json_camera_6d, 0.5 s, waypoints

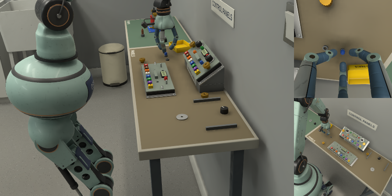R 82 -226 1612, 7 90 43, 26 -43 86, 34, tips 0 -25 147, 22 12 146, -22 13 147. Base. Camera 542, -7 -90 -43
{"arm": {"position": [0.082, -0.226, 1.612], "rotation": [-0.963, -0.050, 0.266, 0.261, -0.433, 0.863], "gripper": 0.034, "thumb": [0.000, -0.025, 0.147], "index": [0.022, 0.012, 0.146], "middle": [-0.022, 0.013, 0.147]}, "base": [0.000, 0.000, 0.000]}

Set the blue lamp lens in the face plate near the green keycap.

{"arm": {"position": [0.085, -0.205, 1.620], "rotation": [-0.963, -0.049, 0.266, 0.261, -0.434, 0.863], "gripper": 0.018, "thumb": [0.000, -0.015, 0.146], "index": [0.015, 0.009, 0.146], "middle": [-0.014, 0.008, 0.147]}, "base": [0.000, 0.000, 0.000]}
